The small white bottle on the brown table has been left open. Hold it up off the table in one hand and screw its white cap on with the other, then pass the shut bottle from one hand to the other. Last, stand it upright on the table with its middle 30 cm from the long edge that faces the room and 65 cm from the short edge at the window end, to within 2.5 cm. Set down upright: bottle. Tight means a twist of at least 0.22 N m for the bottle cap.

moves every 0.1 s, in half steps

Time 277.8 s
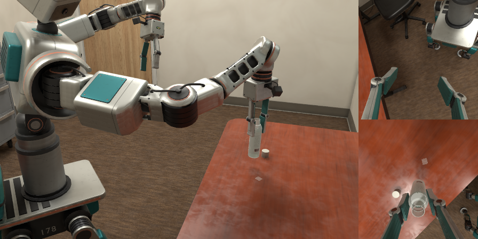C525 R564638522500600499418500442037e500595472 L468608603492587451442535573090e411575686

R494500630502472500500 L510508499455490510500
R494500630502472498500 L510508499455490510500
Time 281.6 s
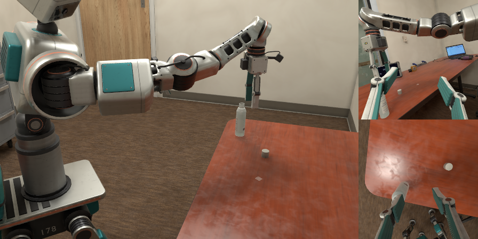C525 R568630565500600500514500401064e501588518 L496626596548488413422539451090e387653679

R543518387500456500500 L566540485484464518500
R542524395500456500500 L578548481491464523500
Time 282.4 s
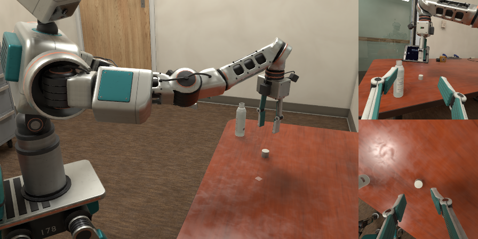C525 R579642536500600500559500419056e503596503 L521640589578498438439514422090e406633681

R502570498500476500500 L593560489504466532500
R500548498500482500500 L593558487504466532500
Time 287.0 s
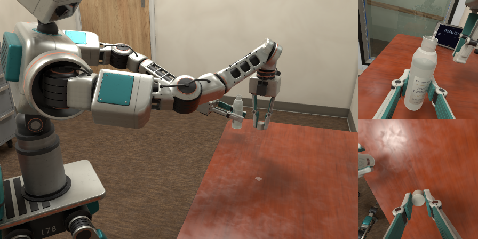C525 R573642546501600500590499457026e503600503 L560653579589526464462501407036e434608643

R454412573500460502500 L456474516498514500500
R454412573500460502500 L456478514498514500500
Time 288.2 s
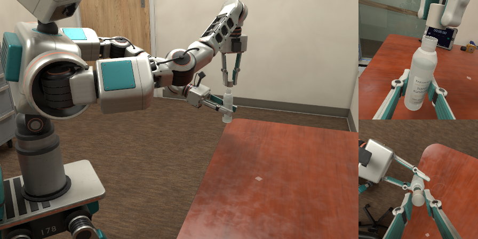C525 R549617583500600499597500526026e499585524 L551648582585526455453500412036e430604658

R495512509502484500500
hold
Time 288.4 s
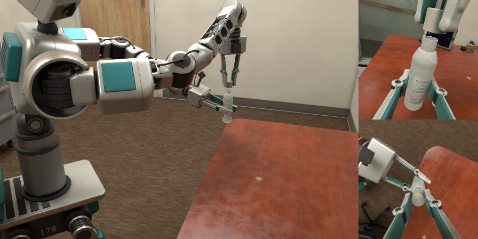C525 R548618584500600500595500531026e499587524 L551648582585526455453500412036e430603658

R500502500
hold
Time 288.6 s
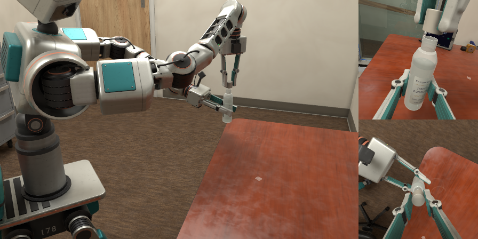C525 R548618584500600500595500532026e500587524 L551648583585526455453500412036e430603658

hold
L500500500
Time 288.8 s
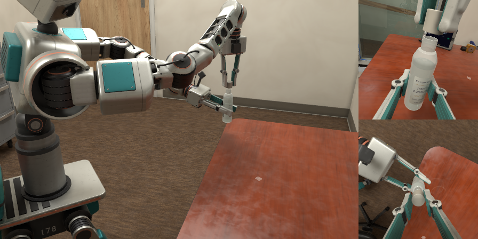C525 R548618584500600500595500532026e500587524 L551648582585526455453500412036e430603658

hold
hold
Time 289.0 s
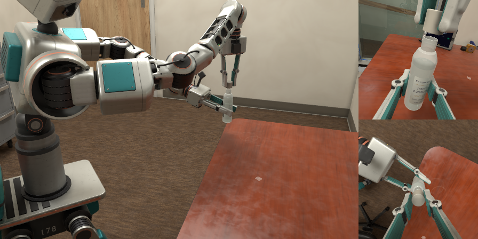C525 R548618584500600500595500532026e500587524 L551648582585526455453500412036e430603658

L500498502
hold
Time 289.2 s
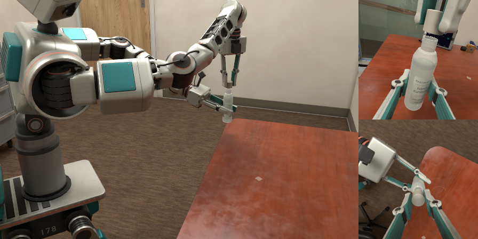C525 R548618584500600500595500532026e500587524 L551648583585526455453500412036e430603658

hold
hold
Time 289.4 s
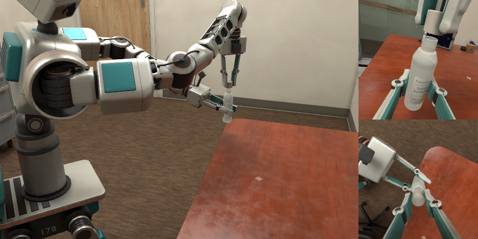C525 R548618584500600500595500532026e500587524 L551648583585526455453500412036e430603659

hold
R498504502
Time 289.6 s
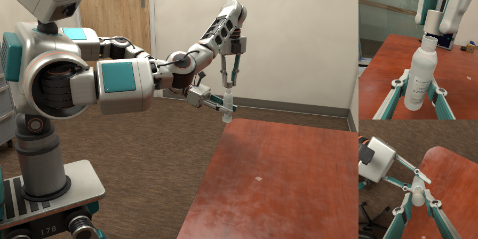C525 R548618584500600500595500532026e500587524 L551648583585526455453500412036e430603659

R499508504 L498500500
R499510504
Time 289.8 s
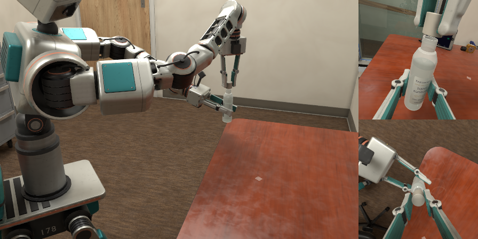C525 R548619584500600500595500532026e500588524 L551648583585526455453500412036e430603659

R500512502
R500512500
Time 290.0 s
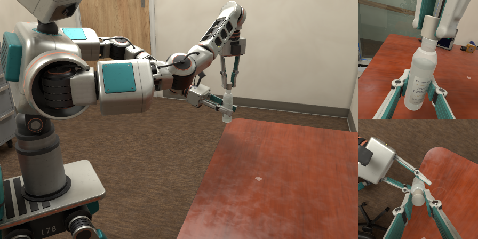C525 R548620585500600500595500532026e499589525 L551648583585526455453500412036e430603659

R500514498 L500498500
R500512498
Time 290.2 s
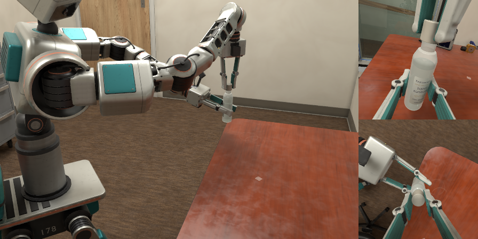C525 R548621584500600500595500532026e500590524 L551648583585526455453500412036e430603659

R500514500
R500514500
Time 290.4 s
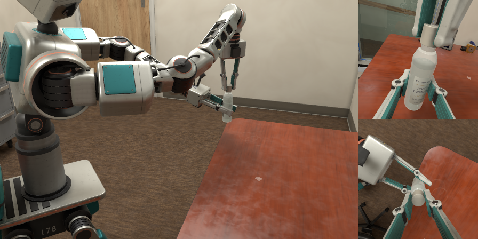C525 R548623584500600500595500532026e500591524 L551648583585526455453500412036e430603659

R500512500
R500508500
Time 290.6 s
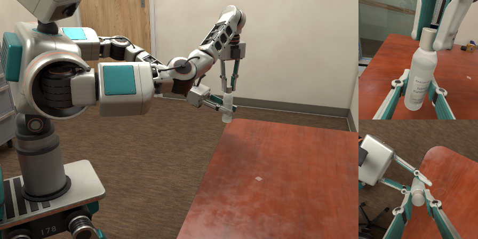C525 R548624584500600500595500532026e500592524 L551648583585527455453500412036e430603659

hold
hold
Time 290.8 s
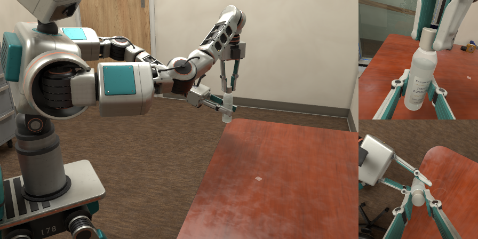C525 R548624584500600500595500532026e500592524 L551648583585527455453500412036e430603659

R500502500500530500500
R500502500500564500500
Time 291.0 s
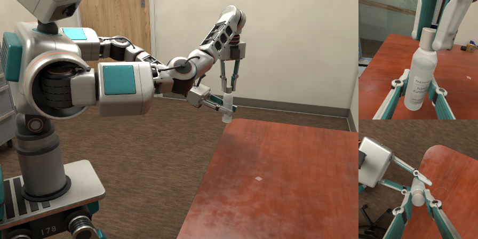C525 R548624584500600500596500528026e500592524 L551648583585527455453500412036e430603659

R500502500500596500500 L500496500500498500500
R500502500500614500500
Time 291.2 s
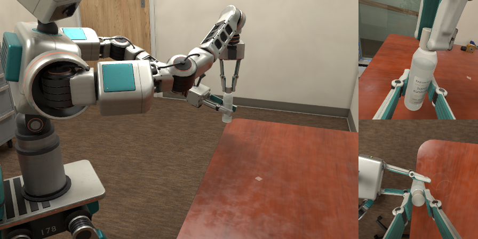C525 R548624584500600500600500491026e500590523 L551648583585526455453500412036e430603659

R500504500500622500500 L500498500500496500500
R500504500500626500500 L500498502500494500500
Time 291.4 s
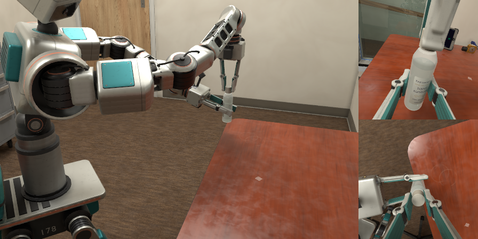C525 R548624584500600500589500454026e500587521 L551648583586526456454500411036e430603659

R498504500500626500500 L500498502500490500500
R498502500500626500500 L500498502500488500500
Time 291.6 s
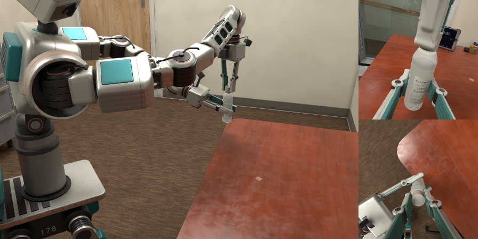C525 R548624584500600499564499423026e501585520 L551648583587526459457500410036e430602658

R498502500500626500500 L502498500500486500500
R500502500500626502500 L502498502500484500500
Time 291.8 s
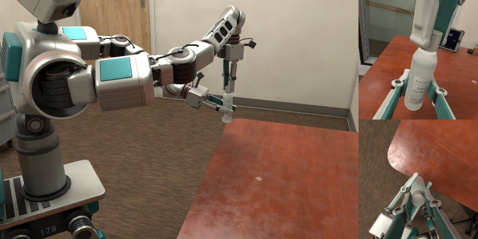C525 R548624584500600499539499408026e501582519 L551648583588526461460500408036e431602657

R500502500502626502500 L502498502500484500500
R498502500502626500500 L500498502502482500500
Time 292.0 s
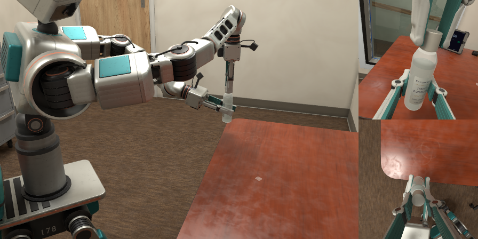C525 R548624584500600500490500400026e500580519 L551648583591526467466500406036e431601656

R498502500502626500500 L500498502500480500500
R498504500500626502500 L500498500500480500500
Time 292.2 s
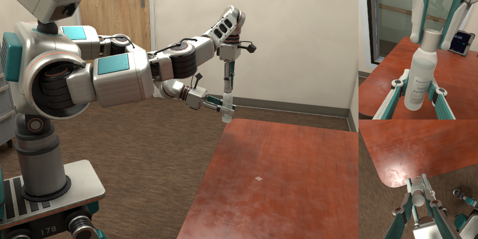C525 R548624584501600500462500408026e500577518 L551648583592526472471500404036e432600654

R500504500500626502500 L502498502500480500500e509492475
R498502502500624500500 L502498502500480500500
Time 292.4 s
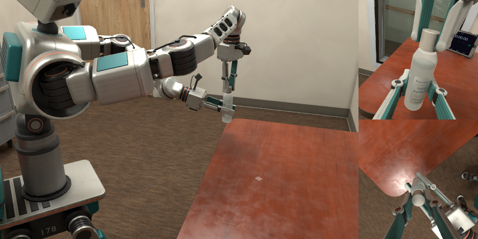C525 R548624584500600499422499437026e500575518 L551648584594526479478499402036e433600652

R498502502500624500500 L500496500500480500500
R498502502502626500500 L500498502500482500500
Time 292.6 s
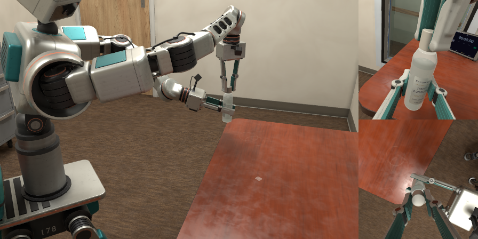C525 R548624584500600499404500471026e499573518 L551648584595526485485499401036e433600650

R498504500502626500500e495470495 L500498500502482500500
R498504500502626500500 L500498500502484500500
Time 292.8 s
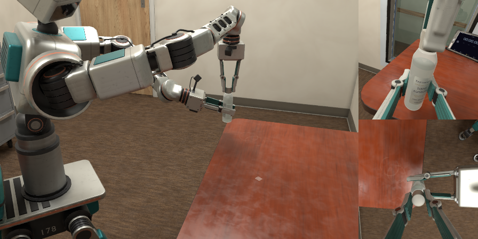C525 R548624584500600499401500511026e499570517 L551648584596526490490500401036e434600648

R498502500502626500500 L498498500500484500500
R498504502500626502500 L498498500500486500500
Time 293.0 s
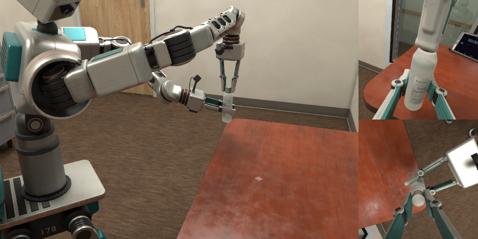C525 R548624584500600500412500548026e498567517 L551648584596526495495499400036e434601646

R500504502500626502500 L500500500500488500500
R500502502500626500500 L500498500500492500500
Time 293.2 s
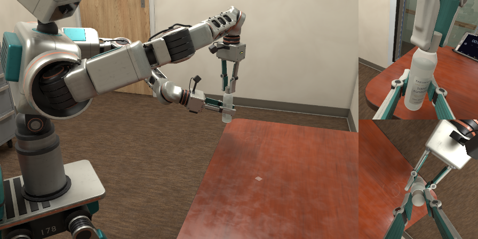C525 R548624584499600499438500578026e497566518 L551649584596527498498499400036e434602644

R500502500500624500500e497496494 L500496498502494498500
R498502500500624500500
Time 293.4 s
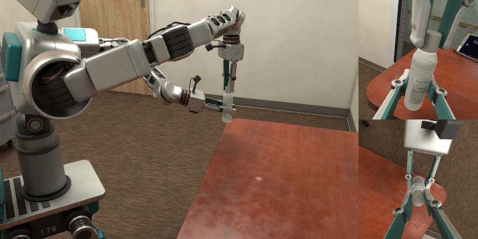C525 R548624584500600500464500593026e497564518 L551648584596527499500500400036e435602643

R500504500500616500500e503508495 L500500498500498500500
R500504500500608500500
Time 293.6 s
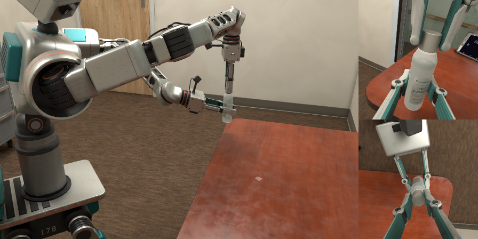C525 R548624584500600500509500600026e497564518 L551648584596527500500499400036e435602643

R498502502500590500500e502508498
R500502502500574500500
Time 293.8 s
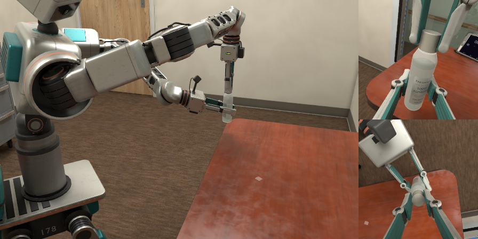C525 R548624584500600500536500593026e497564518 L551648584596527500500499400036e435602643

R500502502500556500500
R500504500500544500500
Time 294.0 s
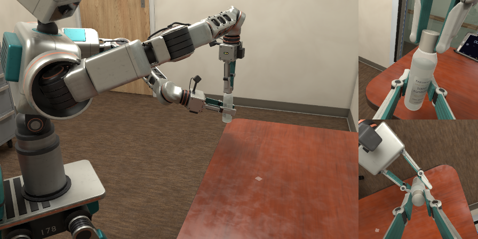C525 R548624584500600499551501586026e497565518 L551648584596527500500499400036e435602643

R498504500502532500500
R498502500502524500500
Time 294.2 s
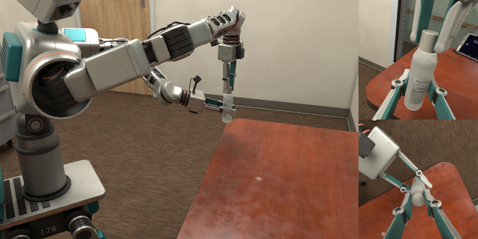C525 R548624584500600500559500581026e497564518 L551648584596527499499500400036e435602643

R500502500500516500500
R500502502
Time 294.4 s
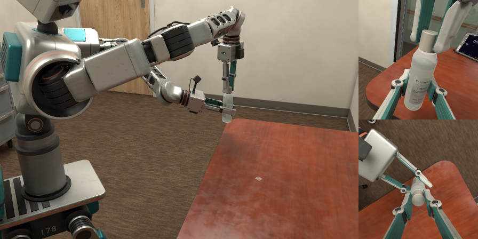C525 R548624584500600500562500578026e497564518 L551648584596527499499500400036e435602643

hold
R500500500500500500500 L500500500500500500500
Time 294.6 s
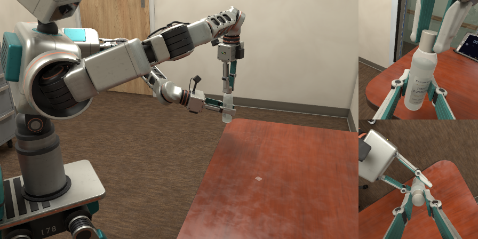C525 R548624584500600499563500578026e497564518 L551648584596527499499499400036e435602643

hold
hold
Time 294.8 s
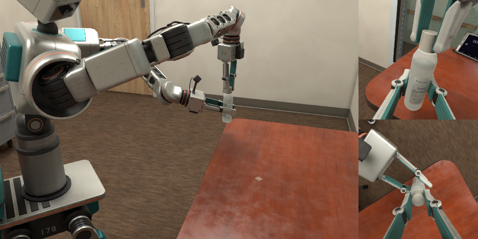C525 R548624584500600500563500578026e497564518 L551648584596527499499500400036e435602644

hold
hold
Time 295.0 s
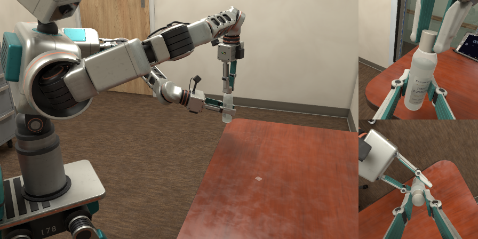C525 R548624584500600500562500578026e497564518 L551648584596527499499500400036e435602644

hold
R500500500500506500500
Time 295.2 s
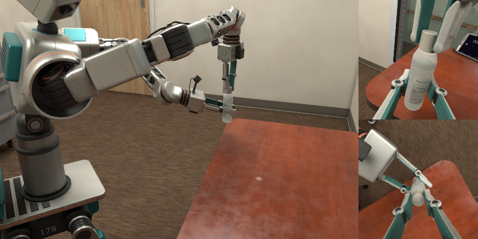C525 R548624584500600500562500578026e497564518 L551648584596527499499500400036e435602644

R500500500500512500500
R500500500500512500500
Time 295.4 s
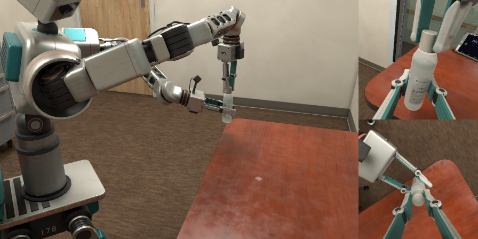C525 R548624584500600500565500576026e497564518 L551648584596527498498500400036e435602644

L500498500500496500500
hold
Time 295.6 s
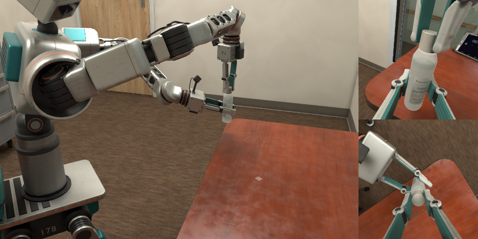C525 R548624584500600499566501575026e497563518 L551648584596527498498499400036e435602644

R500500500500504500500
hold
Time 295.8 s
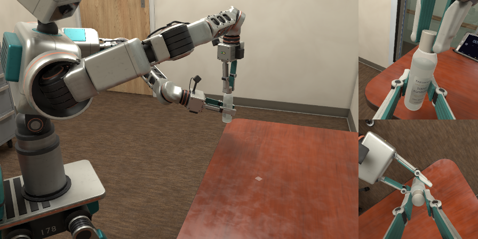C525 R548624584500600499566501575026e497563518 L551648584596527499499499400036e435602644

R500500500500502500528
R500500500
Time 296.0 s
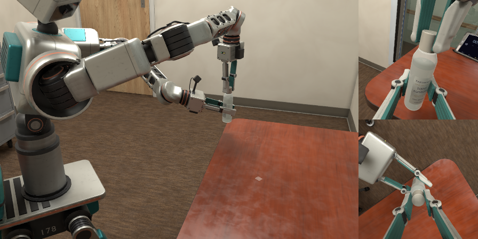C525 R548624584500600499566501575028e497563518 L551648584596527499499499400036e435602644

hold
hold
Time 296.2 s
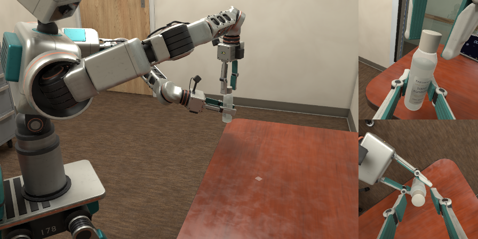C525 R548624584500600499566501575054e497563518 L551648584596527500500499400036e435602643

hold
hold
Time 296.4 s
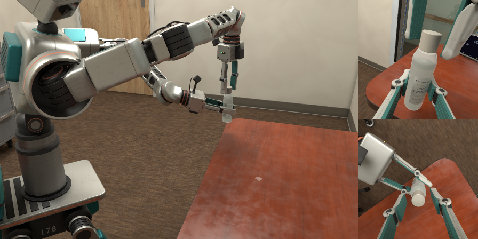C525 R548624584500600499567501575054e497563518 L551648584596527500500499400036e435602643

hold
R500504500500496500500 L500500500500502500500
